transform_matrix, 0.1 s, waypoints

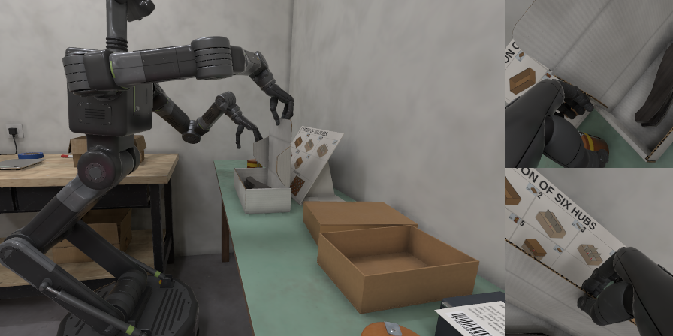R 580 40 298, 0 0 -100, 99 13 0, 0, tips 16 38 124, 21 49 125, 5 50 124, -12 50 122, -28 50 109. L 465 206 182, 0 0 -100, -98 21 0, 59, tips 15 -9 124, 21 -81 126, 4 -85 125, -13 -85 122, -27 -87 109. Base. Camera 416 -982 343, 6 98 -21, 100 -5 2
right matrix: -0.133 0.991 0.004 0.580 0.991 0.133 0.001 0.040 0.000 0.004 -1.000 0.298; gripper: 0.000; thumb: 0.016 0.038 0.124; index: 0.021 0.049 0.125; middle: 0.005 0.050 0.124; ring: -0.012 0.050 0.122; little: -0.028 0.050 0.109
left matrix: -0.211 -0.977 0.001 0.465 -0.977 0.211 -0.003 0.206 0.003 -0.002 -1.000 0.182; gripper: 0.059; thumb: 0.015 -0.009 0.124; index: 0.021 -0.081 0.126; middle: 0.004 -0.085 0.125; ring: -0.013 -0.085 0.122; little: -0.027 -0.087 0.109
base: 0.000 0.000 0.000

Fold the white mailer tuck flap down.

right matrix: -0.137 0.991 -0.002 0.579 0.991 0.137 0.003 0.040 0.003 -0.002 -1.000 0.295; gripper: 0.001; thumb: 0.020 0.075 0.102; index: 0.019 0.027 0.113; middle: 0.005 0.042 0.119; ring: -0.011 0.043 0.119; little: -0.027 0.048 0.109
left matrix: -0.189 -0.982 0.002 0.470 -0.982 0.188 -0.005 0.223 0.004 -0.003 -1.000 0.187; gripper: 0.060; index: 0.022 -0.082 0.126; middle: 0.004 -0.086 0.125
